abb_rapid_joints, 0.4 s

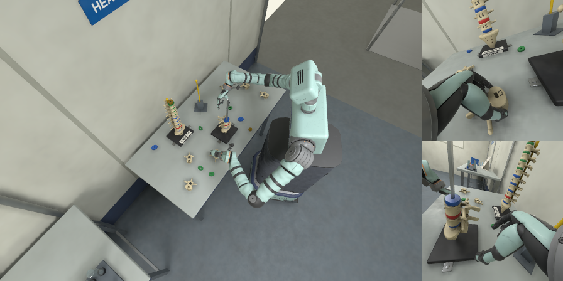R joints 39 42 -10 101 104 -90 33, 523 -167 853, -25 42 -87, 82 56 4, 41, tips 13 3 105, 12 76 105, 5 36 62. L joints 42 51 -52 107 42 -56 93, 519 124 720, 1 -42 -91, -100 -2 0, 30, tips 13 -9 104, 13 -67 105, 5 -37 63. Torso joints 178. Base. Camera 389 714 2056, 12 -45 -89, -98 -20 -4
T_ROB_R: MoveAbsJ [38.6,41.8,-10.5,100.9,103.6,-89.9,32.5], vmax, fine, tool0;
T_ROB_R: g_MoveTo 40.5;
T_ROB_R: Set_thumb [13.2,2.9,104.5];
T_ROB_R: Set_index [12.3,75.7,105.2];
T_ROB_R: Set_middle [5.5,36.4,62.0];
T_ROB_L: MoveAbsJ [42.2,50.7,-52.2,107.5,41.5,-56.1,93.4], vmax, fine, tool0;
T_ROB_L: g_MoveTo 30.4;
T_ROB_L: Set_thumb [12.7,-8.9,104.1];
T_ROB_L: Set_index [12.9,-66.9,105.1];
T_ROB_L: Set_middle [5.0,-36.8,62.8];
Set_torso [177.6];
Set_base [0.0,0.0,0.0];

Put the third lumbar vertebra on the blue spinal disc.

T_ROB_R: MoveAbsJ [38.7,41.8,-10.5,100.8,103.6,-89.9,32.5], vmax, fine, tool0;
T_ROB_R: Set_thumb [13.1,3.3,104.5];
T_ROB_R: Set_index [12.3,75.6,105.2];
T_ROB_R: Set_middle [5.5,36.2,61.1];
T_ROB_L: MoveAbsJ [42.1,50.6,-52.2,107.3,41.4,-55.9,93.4], vmax, fine, tool0;
T_ROB_L: g_MoveTo 12.4;
T_ROB_L: Set_thumb [13.9,-26.4,102.2];
T_ROB_L: Set_index [14.9,-50.3,102.2];
T_ROB_L: Set_middle [5.0,-36.8,58.7];
